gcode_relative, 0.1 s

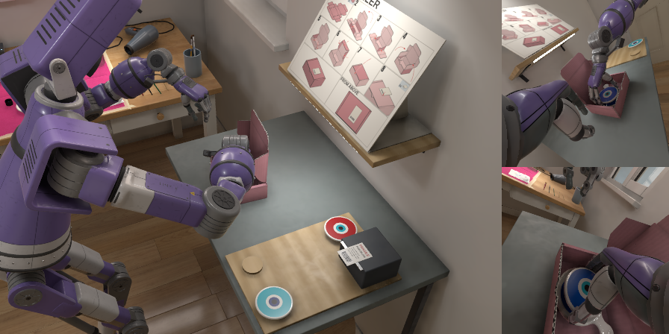R 514 36 833, -3 3 -100, 55 83 1, 88, tips 15 -6 124, 21 96 126, 4 97 125, -12 94 122. L 473 206 951, 12 -17 -98, -58 79 -21, 14, tips 15 -26 124, 15 -67 125, 7 -43 75, -10 -40 66. Base. Camera 45 -1029 1891, 33 67 -66, 90 -44 0

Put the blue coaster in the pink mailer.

T1 G91 G1 X0.0 Y0.0 Z0.0 A0.0 B0.0 C0.0 S72.9
T1 M100 (thumb) 1.2 -0.1 0.1
T2 G91 G1 X0.0 Y0.0 Z0.0 A0.0 B0.0 C0.0 S13.5
